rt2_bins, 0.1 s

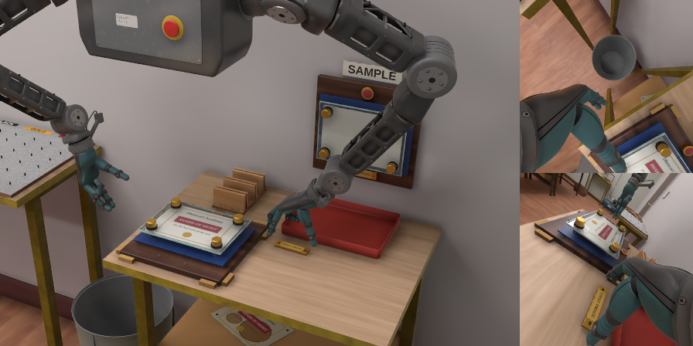R 173 -222 39, 0 0 -100, 4 100 0, 96, tips 15 -12 123, 24 106 124, 6 106 125, -10 40 66. L 89 240 94, 0 -87 -50, 0 -50 87, 96, tips 15 12 123, 24 -106 124, 6 -106 125, -10 -41 66. Base. Camera -1231 -764 1025, 80 36 -47, 42 -91 1

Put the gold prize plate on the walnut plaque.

0 128 128 124 128 128 128 0 128 127 127 128 128 128 128 128 127 128 128 129 128 128 128 128 128 128 0 128 128 128 128 128 128 128 128 128 128 128 128 128 128 128
